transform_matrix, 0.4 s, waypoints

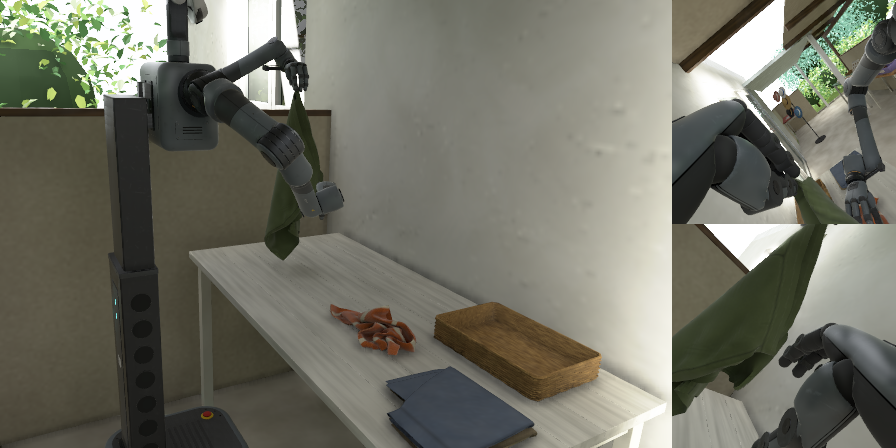R 492 -113 1119, 31 63 -72, 33 64 70, 78, tips 17 -1 124, 28 94 125, 6 94 125, -17 94 121. L 510 133 1495, -7 -57 -82, 11 81 -58, 0, tips 14 -36 123, 24 -48 124, 6 -49 125, -13 -48 121. Base. Camera -393 -1690 1548, 50 83 -27, 86 -50 4
right matrix: -0.894 0.325 0.310 0.492 0.449 0.637 0.627 -0.113 0.007 0.699 -0.715 1.119; gripper: 0.078; thumb: 0.017 -0.001 0.124; index: 0.028 0.094 0.125; middle: 0.006 0.094 0.125; ring: -0.017 0.094 0.121
left matrix: -0.992 0.107 -0.071 0.510 0.129 0.809 -0.574 0.133 -0.004 -0.578 -0.816 1.495; gripper: 0.000; thumb: 0.014 -0.036 0.123; index: 0.024 -0.048 0.124; middle: 0.006 -0.049 0.125; ring: -0.013 -0.048 0.121
base: 0.000 0.000 0.000

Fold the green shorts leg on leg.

right matrix: -0.886 0.405 0.225 0.503 0.449 0.627 0.637 -0.100 0.116 0.665 -0.738 1.126; gripper: 0.080; thumb: 0.017 -0.002 0.124; index: 0.028 0.095 0.125; middle: 0.006 0.094 0.124
left matrix: -0.992 0.107 -0.071 0.510 0.129 0.809 -0.574 0.133 -0.004 -0.578 -0.816 1.496; thumb: 0.022 -0.073 0.104; index: 0.022 -0.026 0.112; middle: 0.006 -0.037 0.118; ring: -0.012 -0.048 0.121
